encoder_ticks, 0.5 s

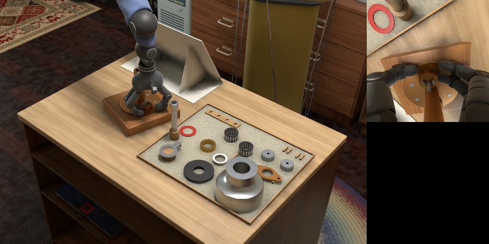R joints 95 56 -125 103 -61 -4 -165, 682 -442 56, -1 -1 -100, 50 -87 1, 45, tips 0 -34 158, 15 33 160, -15 33 160. Torso joints 836. Base. Camera 2101 -9 1175, -77 -16 -62, -21 98 0
3131,2683,629,3220,1359,2001,175,45,0,-34,158,15,33,160,-15,33,160,836,0,0,2048

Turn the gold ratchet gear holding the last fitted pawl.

3162,2696,641,3234,1324,2017,179,44,0,-34,159,15,32,160,-15,32,160,836,0,0,2048
